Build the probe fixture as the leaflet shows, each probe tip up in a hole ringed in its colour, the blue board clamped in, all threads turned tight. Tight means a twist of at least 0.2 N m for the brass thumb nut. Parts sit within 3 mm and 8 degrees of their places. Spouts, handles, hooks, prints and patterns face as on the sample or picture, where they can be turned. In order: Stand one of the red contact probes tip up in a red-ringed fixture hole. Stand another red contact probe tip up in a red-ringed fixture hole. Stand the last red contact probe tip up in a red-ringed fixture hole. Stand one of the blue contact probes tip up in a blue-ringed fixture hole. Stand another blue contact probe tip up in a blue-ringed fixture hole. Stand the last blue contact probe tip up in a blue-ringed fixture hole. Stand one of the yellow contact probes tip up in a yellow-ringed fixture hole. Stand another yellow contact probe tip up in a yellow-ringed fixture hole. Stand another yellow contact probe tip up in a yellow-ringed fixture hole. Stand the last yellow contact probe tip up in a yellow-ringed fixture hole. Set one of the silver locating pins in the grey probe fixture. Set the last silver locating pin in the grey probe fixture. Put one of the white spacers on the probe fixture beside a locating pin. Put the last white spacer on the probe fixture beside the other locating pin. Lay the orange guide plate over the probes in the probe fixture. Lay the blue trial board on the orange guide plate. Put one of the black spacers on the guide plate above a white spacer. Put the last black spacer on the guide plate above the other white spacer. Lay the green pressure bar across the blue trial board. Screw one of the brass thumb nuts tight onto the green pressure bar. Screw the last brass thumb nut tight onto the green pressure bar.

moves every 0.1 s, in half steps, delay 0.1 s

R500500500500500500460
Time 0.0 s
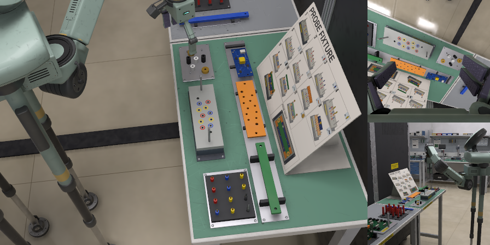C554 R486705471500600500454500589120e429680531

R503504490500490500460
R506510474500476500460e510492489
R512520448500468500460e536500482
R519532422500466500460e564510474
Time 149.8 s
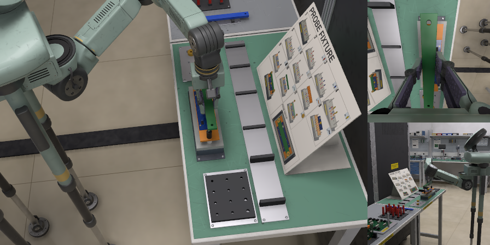C554 R503739441501600500400501490025e458693519

hold
hold
hold
R503506499
R501514498
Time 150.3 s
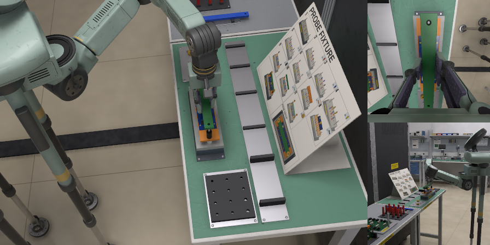C554 R501741443500600500400500490025e457694520

R501522498
R500526500
R500524500
R500518500
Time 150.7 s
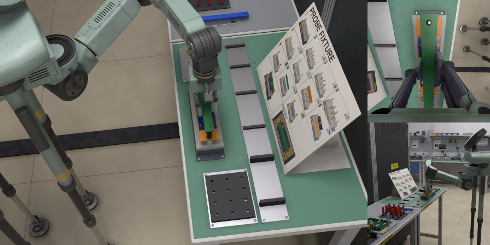C554 R502745442500600500400500491025e458696521

hold
hold
hold
R500502500500500500510
hold
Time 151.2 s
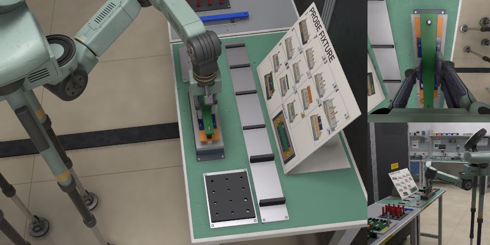C554 R502748442500600500400500490025e458697521

hold
hold
hold
hold
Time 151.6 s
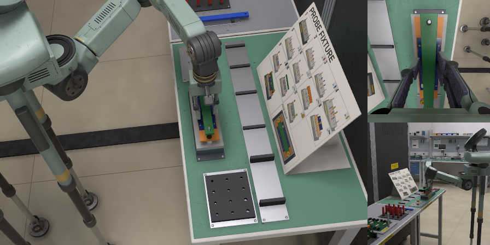C554 R502748442500600500400500490035e458697521

R500494500
R500484500
R500470504
R500456513
R499454533500492500503
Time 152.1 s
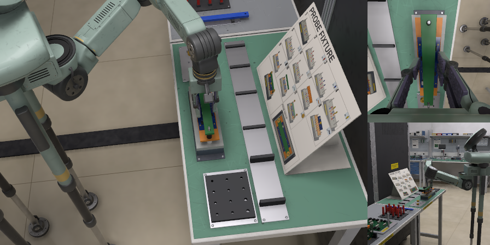C554 R502744443500600500400500491035e458696521

R500466558500478500500
R502480577500466500500
R501490583499462502500
R499494582499464502500
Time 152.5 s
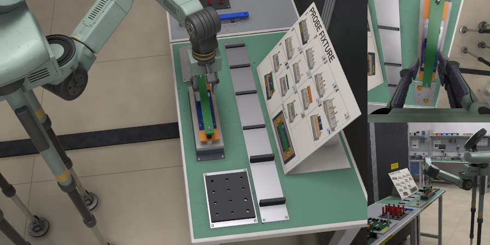C554 R502737454501600500403501476038e450693526

R499496582502464501500
R501500583502464501500
R500504585502464501500
R499508582500464500500
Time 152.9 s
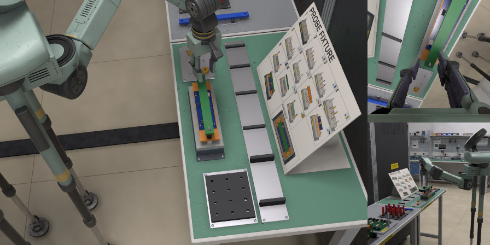C554 R502736472500600500413500450038e438693534

R500514580501464498500
R501524579502464501500
R500534576502464501500
R502548568500462500500
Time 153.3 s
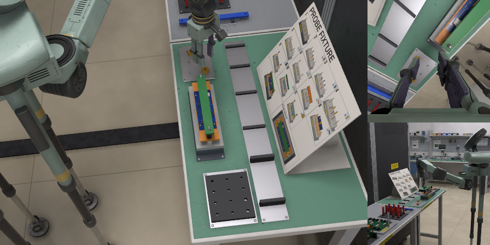C554 R502739490500600500429500429038e428694540

R501560552500464500500
R500566540500464500500
R499566524501464498500
R500556513501472498500
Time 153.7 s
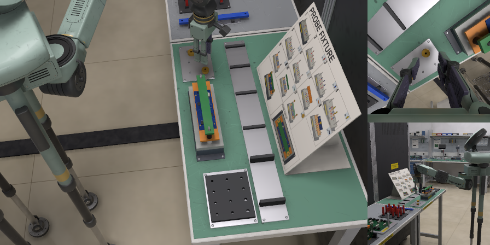C554 R502751502500600499452499413038e423699543

R500538504502486501500
R500520500
hold
hold
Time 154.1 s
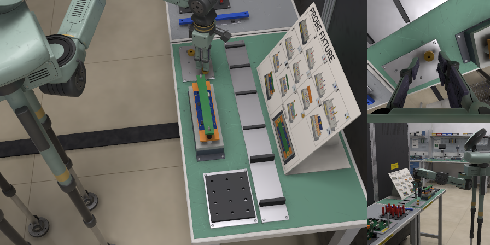C554 R502760503499600500464500407038e422702544

hold
R500512500
R500526500
R500536500
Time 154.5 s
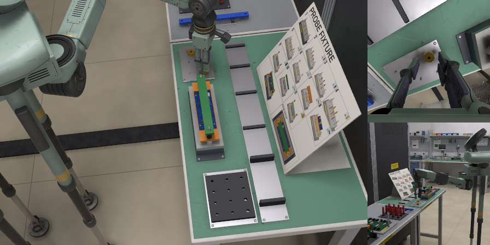C554 R502762504500600500464500407038e422702545

R503536499
R502524501
R500512500498500499462
R498506499
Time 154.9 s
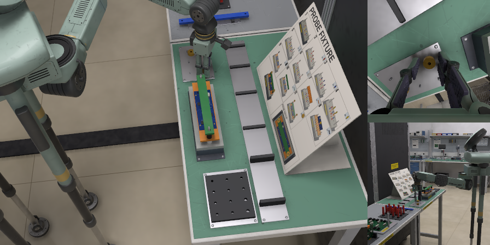C554 R503768504500600500464500407038e423705545

hold
R500502500
hold
hold
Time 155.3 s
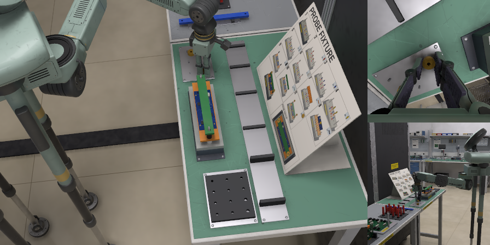C554 R502769503500600499464499407024e422706546

R500492500
R500482500
R500470500
R500460496500498500500
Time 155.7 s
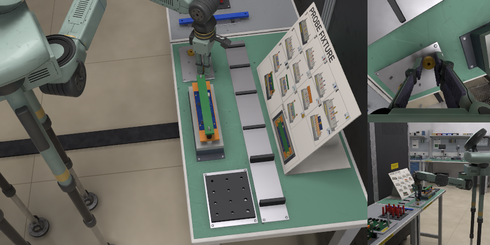C554 R502766503500600500464500407023e422705545

R498444486502484501500
R497434474502470501500e506464487
R495432464500464500500
R494434453500462500500e514472485
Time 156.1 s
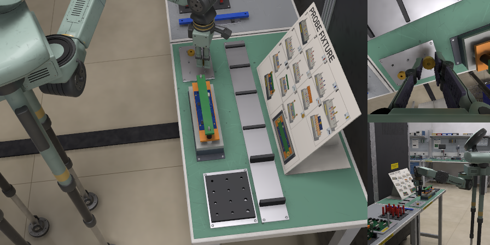C554 R502754499500600500478500402023e423699543

R494440445500462500500e523484485
R494446441500462500500e522476482
R493450438499462502500e524470478
R492456436499462502500e529484481
